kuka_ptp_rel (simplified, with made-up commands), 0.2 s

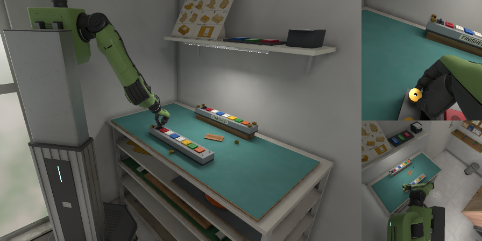R joints -33 36 105 -43 81, 314 -366 891, 17 22 -96, 68 -73 -5, 3, tips 11 36 121, 24 61 127, 7 49 121, -10 43 55. Torso joints 906. Base. Camera -959 -710 1483, 90 15 -40, 17 -98 1

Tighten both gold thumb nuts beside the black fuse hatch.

PTP_REL {A1 -0.03, A2 -0.06, A3 0.15, A4 -0.14, A5 -0.06}
GRIP(0.2)
SET_index({index_x 0.3, index_y 1.2, index_z -0.2})
SET_middle({middle_x -0.8, middle_y -1.6, middle_z -2.1})
